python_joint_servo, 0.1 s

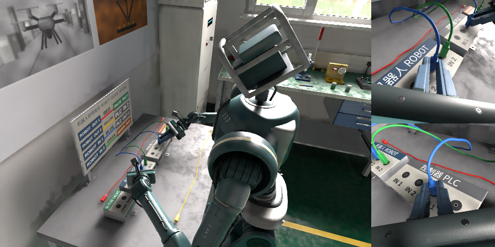R joints -7 44 -11 113 -104 35 -41, 454 -202 867, 64 64 -43, 71 -70 2, 12. L joints 11 28 -32 106 67 -42 140, 455 24 866, 42 -82 -40, -89 -46 1, 12. Torso joints 409. Base. Camera 74 714 1624, 22 -81 -55, -95 -29 5
right.servo_j([-0.126, 0.776, -0.196, 1.973, -1.810, 0.602, -0.713])
right.gripper.move(0.012)
left.servo_j([0.199, 0.481, -0.563, 1.857, 1.171, -0.737, 2.441])
left.gripper.move(0.012)
torso.move(0.409)
base.move(0.000, 0.000, 0.000)

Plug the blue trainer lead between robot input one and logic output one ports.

right.servo_j([-0.131, 0.773, -0.198, 1.972, -1.811, 0.598, -0.718])
right.gripper.move(0.026)
left.gripper.move(0.026)
